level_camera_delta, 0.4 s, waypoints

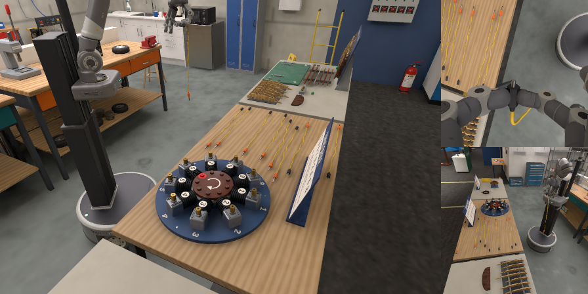R -222 253 1650, 16 91 -39, -94 26 21, 6, tips 0 -17 158, 30 95 176, 0 12 160, -30 95 176. Base. Camera 1644, 0 56 83, 100 0 0

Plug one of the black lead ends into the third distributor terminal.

R500500500500500500494t500512493i500500500m500481488r500500500 B547499469
